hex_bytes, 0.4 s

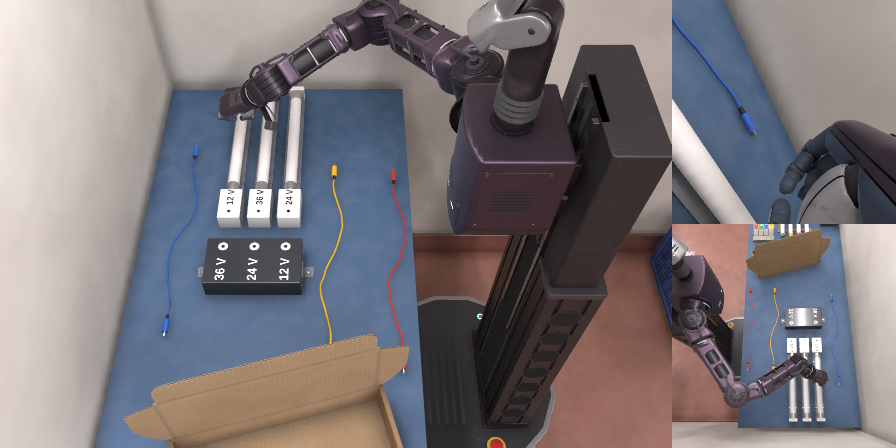R -240 1115 1099, 0 91 42, -100 1 -1, 0, tips 14 29 88, 16 47 88, 5 37 61, -8 34 55, -18 33 49. Base. Camera 1211, -1 81 58, 100 1 0

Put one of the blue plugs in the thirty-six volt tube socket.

9C1C4492480D63B7F8E378008008007FB80C803800800800800800800800800800800800800
